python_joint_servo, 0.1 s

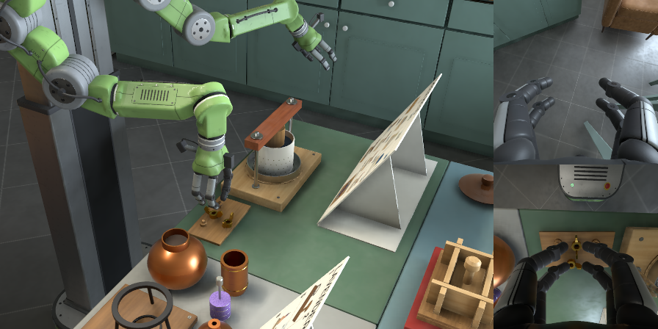R joints -20 -35 63 64 37 -113 -37, 384 -90 867, 0 -1 -100, -5 100 -1, 20, tips 18 -18 147, 18 18 147, -18 18 147, -18 -18 146. L joints 60 -18 51 62 18 -64 107, 348 665 928, 32 56 -77, 87 -50 0, 69, tips 19 43 147, 18 -43 146, -18 -42 147, -18 43 146. Torso joints 827. Base. Camera 950 -974 1676, -39 73 -56, 88 48 1
right.servo_j([-0.341, -0.605, 1.100, 1.109, 0.638, -1.964, -0.641])
right.gripper.move(0.020)
right.move_thumb(0.018, -0.018, 0.147)
right.move_index(0.018, 0.018, 0.147)
right.move_middle(-0.018, 0.018, 0.147)
right.move_ring(-0.018, -0.018, 0.146)
left.servo_j([1.054, -0.318, 0.897, 1.074, 0.310, -1.120, 1.867])
left.gripper.move(0.069)
left.move_thumb(0.019, 0.043, 0.147)
left.move_index(0.018, -0.043, 0.146)
left.move_middle(-0.018, -0.042, 0.147)
left.move_ring(-0.018, 0.043, 0.146)
torso.move(0.827)
base.move(0.000, 0.000, 0.000)

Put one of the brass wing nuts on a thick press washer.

right.servo_j([-0.343, -0.597, 1.089, 1.101, 0.630, -1.950, -0.638])
right.gripper.move(0.021)
right.move_ring(-0.018, -0.018, 0.147)
left.gripper.move(0.070)
left.move_middle(-0.018, -0.043, 0.147)
left.move_ring(-0.018, 0.042, 0.146)
